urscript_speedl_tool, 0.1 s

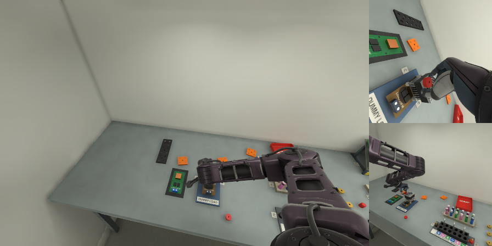R 98 651 392, 30 95 7, -20 -1 98, 18, tips 13 18 104, 12 61 105, 5 37 62, -9 34 56, -18 33 50. Base. Camera 759, 0 66 75, 100 0 0

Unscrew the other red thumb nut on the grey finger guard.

speedl(in_tool([-0.008, -0.005, -0.001, 0.13, 0.99, 1.27]), a=5)
rq_move(196)
set_thumb([0.000, 0.000, 0.000])
set_index([0.000, 0.000, 0.000])
set_middle([0.000, 0.000, 0.000])
set_ring([0.000, 0.000, 0.000])
set_little([0.000, 0.000, 0.000])
set_base([0.000, 0.000, 0.00])
